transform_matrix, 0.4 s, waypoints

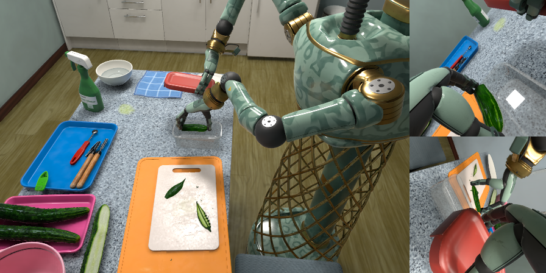R 360 -266 893, 45 -9 -89, 31 95 6, 81, tips 13 -19 99, 17 89 104, 3 87 106. L 413 -106 848, 3 0 -100, -93 36 -2, 76, tips 13 3 104, 18 -86 105, 3 -85 106. Camera 546 622 1466, -16 -73 -67, -98 22 0
right matrix: -0.839 0.309 0.448 0.360 0.303 0.949 -0.087 -0.266 -0.452 0.063 -0.890 0.893; gripper: 0.081; thumb: 0.013 -0.019 0.099; index: 0.017 0.089 0.104; middle: 0.003 0.087 0.106
left matrix: -0.360 -0.933 0.026 0.413 -0.933 0.360 0.005 -0.106 -0.014 -0.023 -1.000 0.848; gripper: 0.076; thumb: 0.013 0.003 0.104; index: 0.018 -0.086 0.105; middle: 0.003 -0.085 0.106

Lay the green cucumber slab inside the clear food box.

right matrix: -0.839 0.308 0.449 0.360 0.302 0.949 -0.087 -0.266 -0.453 0.063 -0.889 0.893; gripper: 0.080; thumb: 0.011 -0.015 0.100; index: 0.017 0.083 0.106; middle: 0.004 0.082 0.106
left matrix: -0.297 -0.954 0.037 0.395 -0.955 0.297 -0.001 -0.136 -0.011 -0.036 -0.999 0.841; gripper: 0.061; thumb: 0.013 -0.004 0.105; index: 0.018 -0.081 0.107; middle: 0.004 -0.085 0.106
